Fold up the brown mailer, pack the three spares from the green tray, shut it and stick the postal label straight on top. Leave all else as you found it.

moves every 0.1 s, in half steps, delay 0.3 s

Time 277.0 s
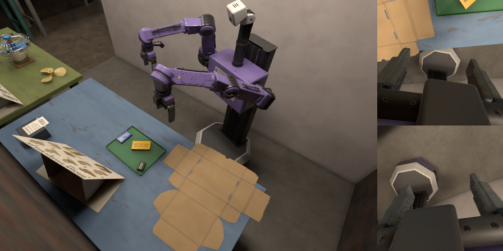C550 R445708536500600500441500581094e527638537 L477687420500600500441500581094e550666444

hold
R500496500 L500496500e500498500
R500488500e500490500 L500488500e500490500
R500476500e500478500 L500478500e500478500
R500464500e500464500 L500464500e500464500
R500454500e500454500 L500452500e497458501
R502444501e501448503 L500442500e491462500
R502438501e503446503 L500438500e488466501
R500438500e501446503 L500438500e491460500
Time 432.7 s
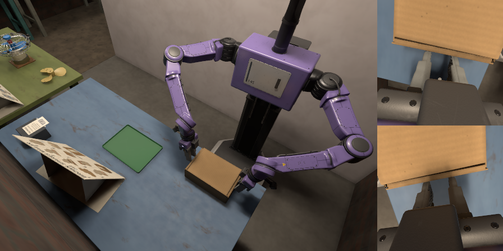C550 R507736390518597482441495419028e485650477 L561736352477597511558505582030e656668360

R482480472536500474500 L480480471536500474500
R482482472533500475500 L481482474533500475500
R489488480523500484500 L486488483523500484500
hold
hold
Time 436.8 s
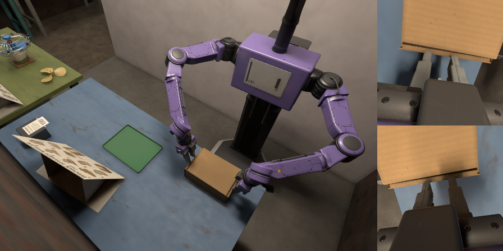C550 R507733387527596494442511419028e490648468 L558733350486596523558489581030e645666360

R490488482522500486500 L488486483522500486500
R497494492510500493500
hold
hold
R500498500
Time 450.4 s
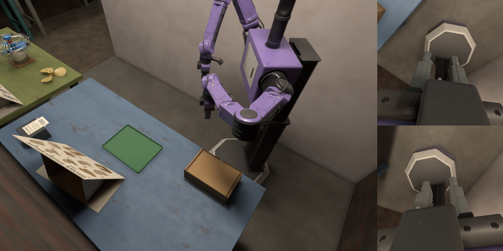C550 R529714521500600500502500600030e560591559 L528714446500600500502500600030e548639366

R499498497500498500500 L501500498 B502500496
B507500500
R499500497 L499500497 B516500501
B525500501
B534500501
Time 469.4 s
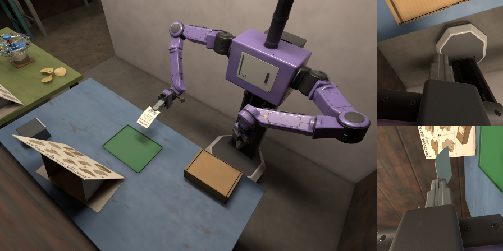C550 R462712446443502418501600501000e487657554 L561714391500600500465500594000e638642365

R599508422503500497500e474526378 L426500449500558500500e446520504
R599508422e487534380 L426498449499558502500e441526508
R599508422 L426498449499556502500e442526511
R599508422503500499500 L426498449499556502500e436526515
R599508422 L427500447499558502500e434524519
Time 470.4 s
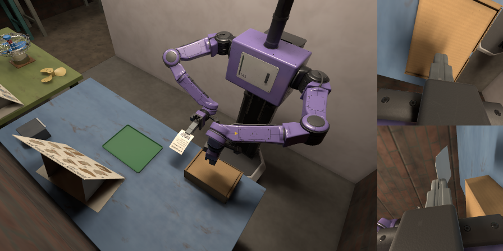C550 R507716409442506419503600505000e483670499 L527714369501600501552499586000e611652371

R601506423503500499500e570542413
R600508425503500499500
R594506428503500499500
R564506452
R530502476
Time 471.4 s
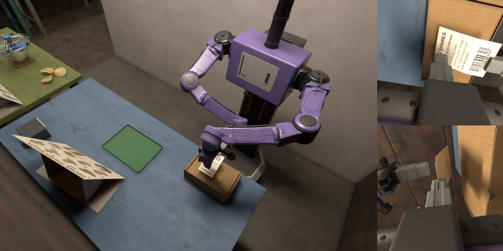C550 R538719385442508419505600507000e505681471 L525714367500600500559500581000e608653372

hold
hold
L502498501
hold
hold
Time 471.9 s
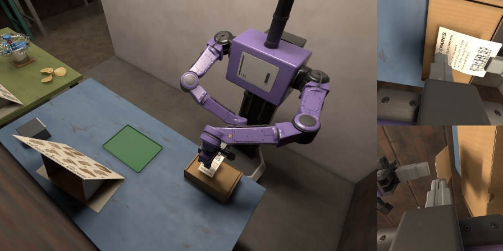C550 R538719385442508419505600507000e505681471 L525714367500600500559500581000e608653372

L500500500
hold
hold
R500520500503500497500 L500520500
R501542498510500493500 L500538500
R501558498512500492500 L499554497
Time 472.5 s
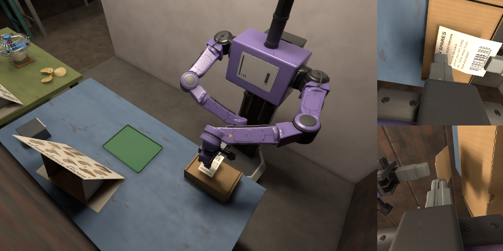C550 R537719385442508419505600507000e505681471 L525714366500600500559500581000e608653372

R499558497510500492500 L497558497
R499546497507500494500 L498572499502500501500e498538505
R500532500 L499582502e497544507
R502516501 L502572501e497542507
L500548500
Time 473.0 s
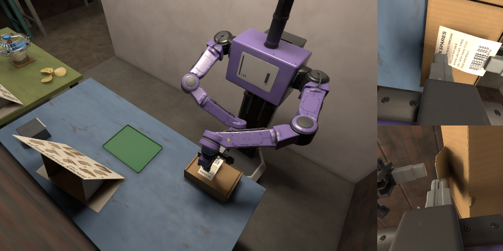C550 R537729384442516420510599513000e507685471 L524724366501600500559500581000e607658373

L500522500
R500498500500500500516
R500492500e496502505
R500488500
R500488500
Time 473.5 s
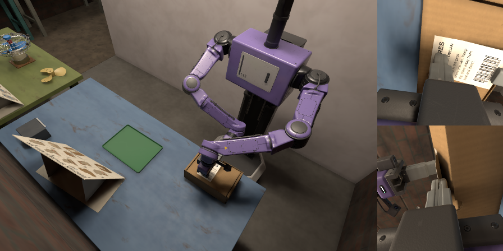C550 R537732384442517420510598514001e507686472 L525735366500600500558500581000e606663374

hold
hold
hold
hold
hold
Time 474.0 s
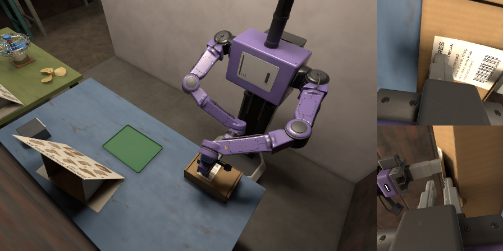C550 R538730384442517420510598514016e507686472 L525735366500600500558500581000e606663374

R496502498
R497502497
hold
hold
hold
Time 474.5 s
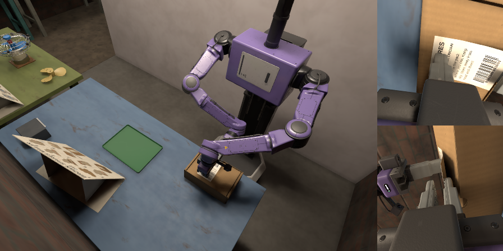C550 R537730384442517420510598514016e507686472 L525735366500600500558500581000e606663374

R508500512
R516498523
R521496531
R523496532503500499500
R524500535510500493500
R526506536518500489500
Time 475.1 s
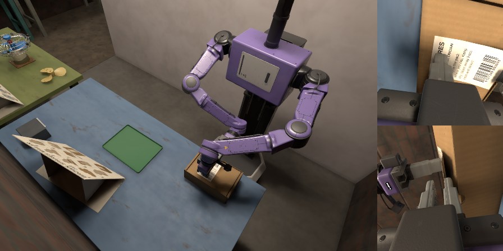C550 R540729387443517420510598514016e506685472 L525735366500600500558500581000e606663374

R526516536523500482500
R521528531525500483500e493514515
R510552516518500489500e503528517
R498570499510500493500
R486558483
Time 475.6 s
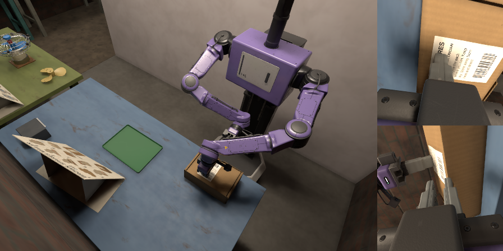C550 R546732395445533423519594527016e505686473 L525735366500600500558500581000e606663374

R484530477 L501508503
R487506481 L511508518
L525508538
L536508551
L541510556
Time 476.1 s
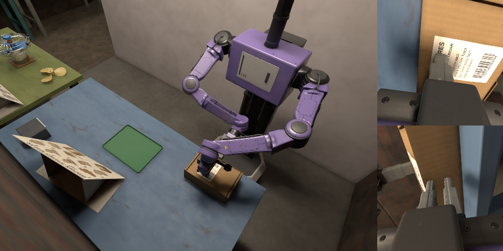C550 R544741393446538425522593530016e507690475 L525735367500600500558500581000e607663373

L541510556e535500485
R499500497 L541510556e534504487
L542510557
L540510553
L528508539
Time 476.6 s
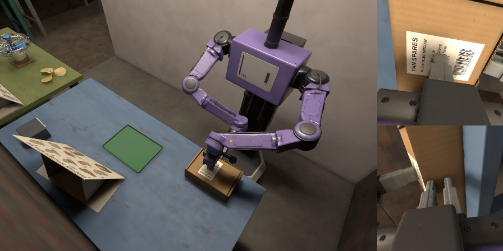C550 R544741393446538425522593530016e507690475 L533735378499600499559501581000e614662370

L516508523
hold
hold
L503476503
R500500500 L506446501503500499515e511476494
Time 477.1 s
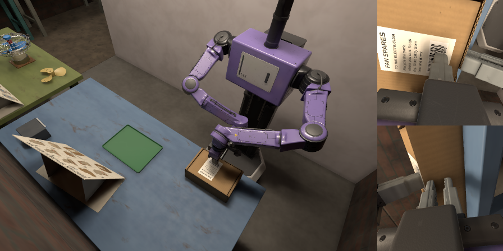C550 R544741393446538425522593530016e507690475 L537736384499600499559501581000e618661368

R515500520 L525424478e537464486
R531496543500500500512 L550430457500498500515e561466482
R541472556 L567436440e574468481
R540444553500500500515e498488495 L572440434501500498515e579472485
R536426551e497462479 L572440434e579474490
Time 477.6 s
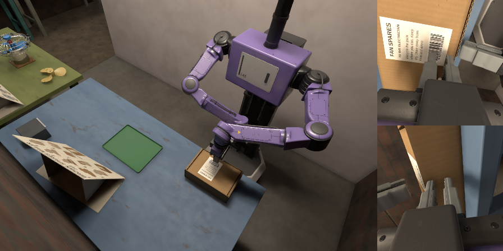C550 R546741396446538425522593531025e507690475 L541725381499600500558500581030e623655366

R531426547e501456470 L571442436501500498515e577476495
R523450532 L571440436e575478499
R510476516 L568444438e567484502
L548460458e545488503
L523480479
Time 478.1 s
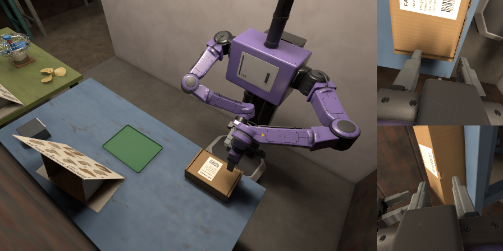C550 R554727407447538424522593531040e506683471 L557712367499600500558500581060e641650364

hold
hold
hold
hold
hold
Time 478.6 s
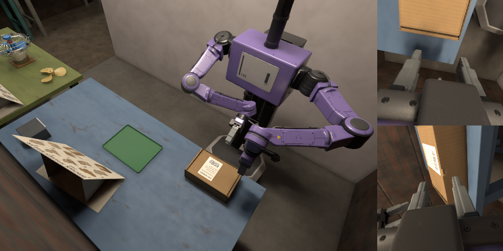C550 R554727408446538425522593531040e506683470 L563707361500600500558500581060e647648364

R502500501
hold
R502500501
hold
hold
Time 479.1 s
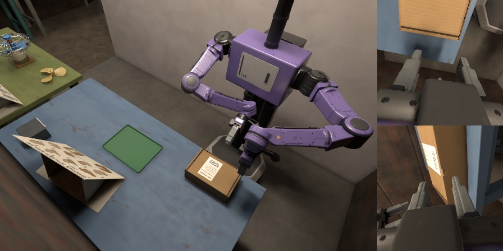C550 R554727408446538425522593531040e506683470 L563707361500600500558500581060e647648364

hold
hold
hold
hold
hold
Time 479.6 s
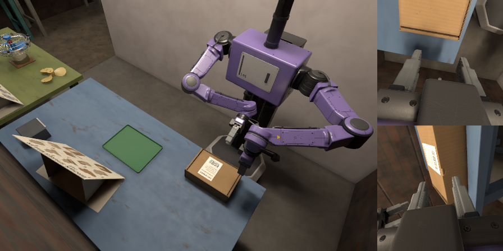C550 R555727408446538425522593531040e506683470 L563707361500600500558500581060e647648364

done
